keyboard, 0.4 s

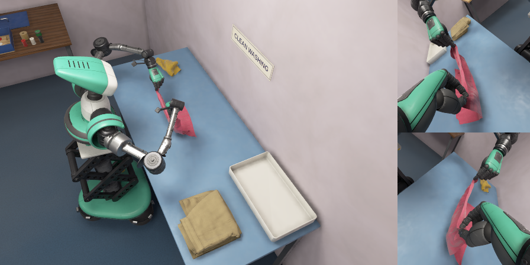R -136 1317 1199, 1 100 0, -34 0 94, 0, tips 14 43 122, 16 55 124, 6 45 62, -10 43 56, -22 42 51. L -244 1316 1434, 0 100 0, -51 0 86, 0, tips 10 -45 121, 17 -52 124, 6 -45 63, -10 -43 56, -22 -41 51. Base. Camera 2320, 2 77 63, 100 -2 0

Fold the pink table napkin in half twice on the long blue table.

R> d2 w1 L> d2 w1
